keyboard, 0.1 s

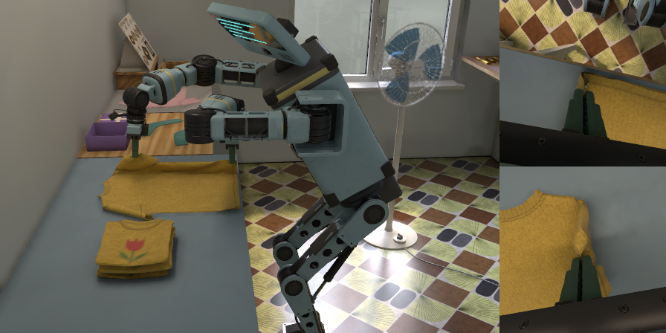R -418 764 1869, -9 99 -5, -7 4 100, 2. L -66 788 1872, -2 99 13, 4 13 -99, 3. Base. Camera 853, 0 40 92, 100 0 0

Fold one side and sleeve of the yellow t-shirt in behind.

R> r1 s6 j1 x2 L> s5 i1 x3
